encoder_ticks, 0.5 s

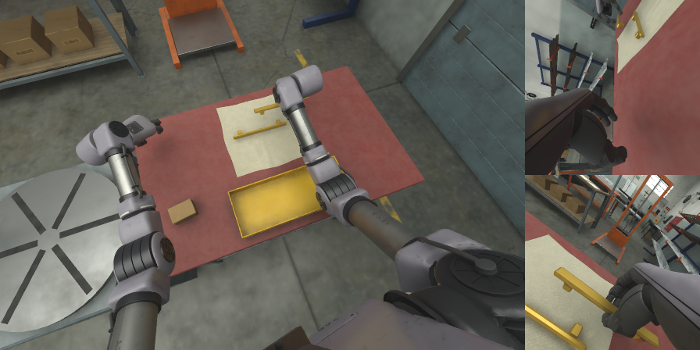R joints 33 9 79 3 -75 7, 649 -351 73, 0 0 -100, 99 -16 0, 15, tips 15 31 124, 22 61 125, 5 61 125, -12 43 56, -28 40 51. L joints 49 -6 51 27 -61 -80, 750 132 70, 47 9 -88, -34 94 -9, 45, tips 15 -17 124, 23 -77 126, 5 -77 125, -11 -40 66, -27 -37 60. Torso joints 484. Base. Camera 209 -27 711, 32 -17 -93, -48 -88 0
2419,2145,2948,2085,1195,2128,15,15,31,124,22,61,125,5,61,125,-12,43,56,-28,40,51,2606,1981,2632,2361,1351,1136,45,15,-17,124,23,-77,126,5,-77,125,-11,-40,66,-27,-37,60,484,0,0,2048

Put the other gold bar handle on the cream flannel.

2420,2001,2915,1929,1220,2173,0,16,40,121,22,57,123,5,56,123,-12,43,56,-27,40,51,2606,1981,2631,2361,1352,1135,44,15,-17,124,23,-77,126,5,-76,125,-11,-40,67,-27,-37,60,484,0,0,2048
